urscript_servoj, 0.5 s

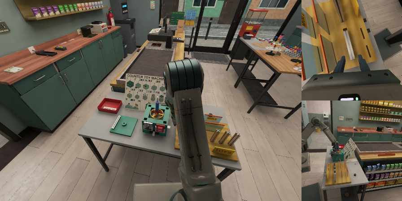R joints -14 35 -16 115 -21 45 -48, 475 -77 78, -20 -40 -89, -90 43 0, 40. Torso joints 518. Base. Head -1 41. Camera 8 148 734, 75 -2 -66, -3 -100 0
servoj([-0.2497, 0.6151, -0.2752, 1.9992, -0.3619, 0.7926, -0.8294])
rq_move(162)
set_torso([0.518])
set_base([0.000, 0.000, 0.0000])
set_head([-0.0254, 0.7242])

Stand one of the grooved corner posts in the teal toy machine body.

servoj([-0.3138, 0.6587, -0.2942, 2.0382, -0.4803, 0.7101, -0.8216])
set_base([0.000, 0.000, -0.0001])
set_head([-0.0276, 0.7247])
